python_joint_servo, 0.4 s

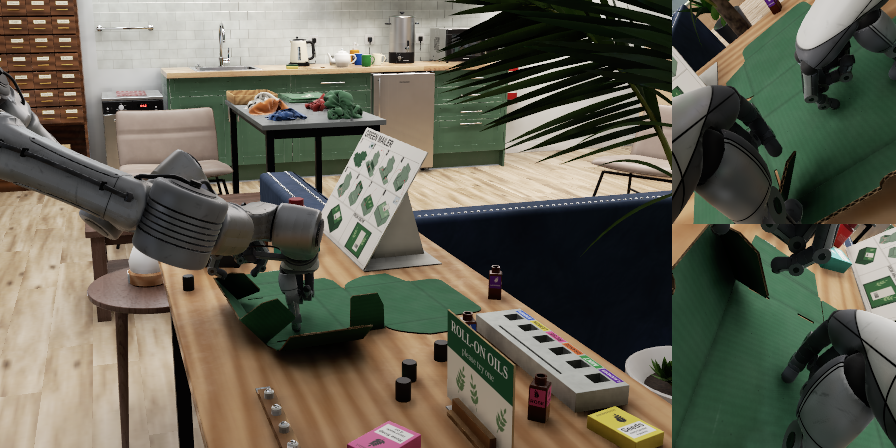R joints 59 41 -75 95 79 -40 -17, 633 -41 14, 2 2 -100, 22 97 3, 48, tips 11 0 128, 17 81 131, 7 47 80, -11 44 71. L joints 34 26 -56 120 10 -102 73, 548 61 68, -3 0 -100, -100 -6 3, 28, tips 15 -20 122, 16 -81 123, 7 -47 80, -11 -44 71. Torso joints 721. Base. Camera 330 -1429 571, 26 93 -26, 96 -27 -1
right.servo_j([1.038, 0.708, -1.311, 1.651, 1.380, -0.705, -0.291])
right.gripper.move(0.048)
right.move_thumb(0.011, 0.000, 0.128)
right.move_index(0.017, 0.081, 0.131)
right.move_middle(0.007, 0.047, 0.080)
right.move_ring(-0.011, 0.044, 0.071)
left.servo_j([0.597, 0.446, -0.979, 2.095, 0.168, -1.776, 1.266])
left.gripper.move(0.028)
left.move_thumb(0.015, -0.020, 0.122)
left.move_index(0.016, -0.081, 0.123)
left.move_middle(0.007, -0.047, 0.080)
left.move_ring(-0.011, -0.044, 0.071)
torso.move(0.721)
base.move(0.000, 0.000, 0.000)

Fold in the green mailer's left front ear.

right.servo_j([1.029, 0.687, -1.329, 1.620, 1.374, -0.709, -0.296])
right.gripper.move(0.059)
right.move_index(0.016, 0.105, 0.133)
right.move_ring(-0.011, 0.043, 0.071)
left.servo_j([0.536, 0.482, -1.101, 2.074, -0.073, -1.638, 1.334])
left.move_middle(0.006, -0.047, 0.080)
left.move_ring(-0.011, -0.044, 0.072)
torso.move(0.720)
